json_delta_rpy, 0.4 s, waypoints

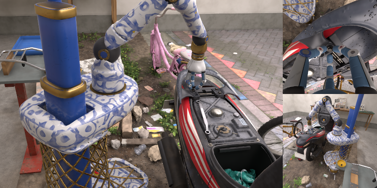R 436 -218 65, 0 1 -100, 95 -32 0, 20, tips 0 -18 147, 16 9 146, -16 9 146. Base. Camera -696 -799 705, 68 55 -49, 64 -77 3

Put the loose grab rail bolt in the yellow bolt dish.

{"arm": {"position": {"x": -0.4, "y": 0.1, "z": -0.2}, "rotation": {"roll": -0.5, "pitch": 0.2, "yaw": -55.6}, "thumb": {"thumb_x": 0.0, "thumb_y": 0.4, "thumb_z": 0.0}, "index": {"index_x": 0.1, "index_y": 0.1, "index_z": 0.0}, "middle": {"middle_x": 0.6, "middle_y": -0.1, "middle_z": -0.1}}}
